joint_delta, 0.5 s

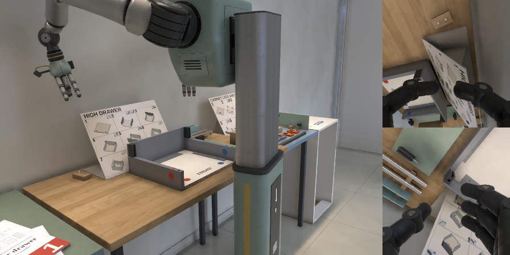R joints 134 76 -132 136 -84 8 26, 360 -360 310, 0 0 -100, -51 86 0, 36, tips 0 -28 145, 23 26 147, 0 26 146, -23 26 146. L joints 115 16 -127 71 -63 42 -64, 631 126 348, -9 -17 -98, 86 -52 1, 15, tips 0 18 129, 23 -102 129, 0 -15 131, -23 -102 129. Torso joints 849. Base. Camera -440 994 521, 49 -84 -24, -87 -50 -4

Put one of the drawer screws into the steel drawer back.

R502500502500498503500501t500500500i500500500m500500500r500500500 L502500502499496501498499t500501500i500500500m500500500r500499501 T484 B500500500
